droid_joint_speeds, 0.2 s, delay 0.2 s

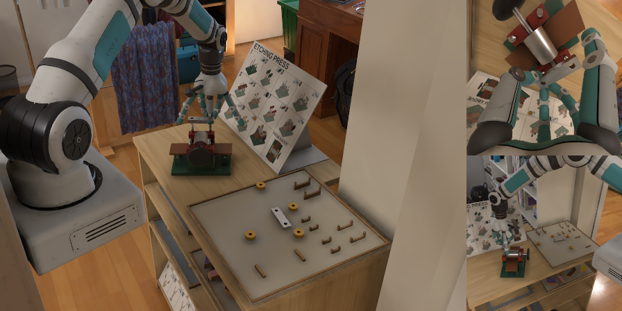R joints -28 54 75 3 52 -24, 625 314 146, -3 2 -100, 64 77 0, 18, tips 0 -20 146, 89 -29 145, 9 13 145, -9 13 146, -95 -30 143. Torso joints 742. Base. Camera -127 -704 842, 53 64 -55, 77 -64 -1

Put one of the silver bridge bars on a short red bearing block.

[-0.01, 0.04, -0.01, -0.04, -0.03, 0.04, 0.98, 0.000, 0.000, 0.000, 0.000, 0.000, 0.000, 0.000, 0.000, 0.000, 0.000, 0.000, 0.000, 0.000, 0.000, 0.000, 0.000, 0.000, 0.000, 0.00]
